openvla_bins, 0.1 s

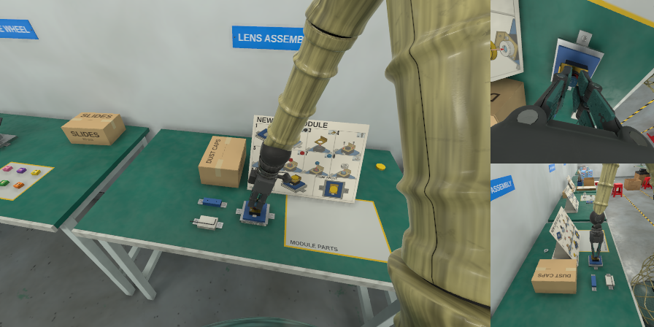R 39 132 756, -20 72 66, -17 64 -75, 14. Base. Camera 667, 0 -76 -65

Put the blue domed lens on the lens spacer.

128 129 129 128 128 128 0 128 128 128
